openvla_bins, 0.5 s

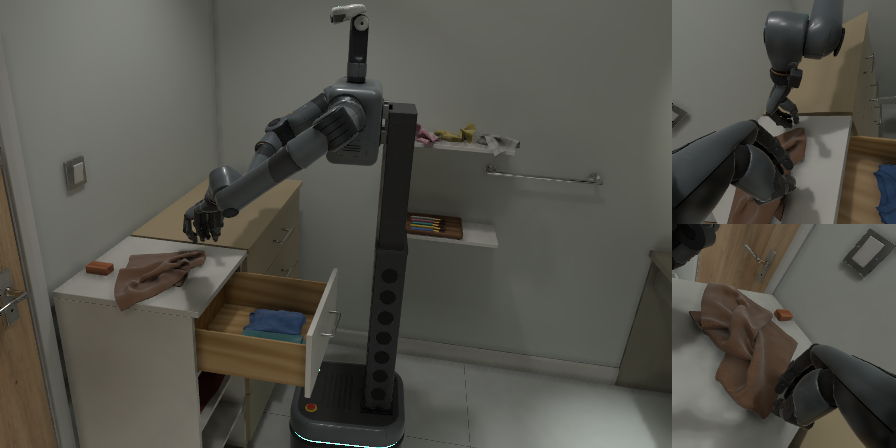R -452 45 1740, -4 92 38, -97 6 -25, 6, tips 17 36 123, 25 58 124, 6 59 125, -14 59 121. L -362 32 1561, -5 92 38, 65 32 -69, 6, tips 17 -36 124, 25 -58 125, 6 -58 124, -14 -58 121. Base. Camera 1735, 5 -92 -38

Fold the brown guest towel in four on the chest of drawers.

125 154 131 128 128 128 17 128 128 128 128 128 128 128 128 128 128 128 128 128 128 128 128 128 128 16 128 128 128 128 128 128 128 128 128 128 128 128 128 128 128
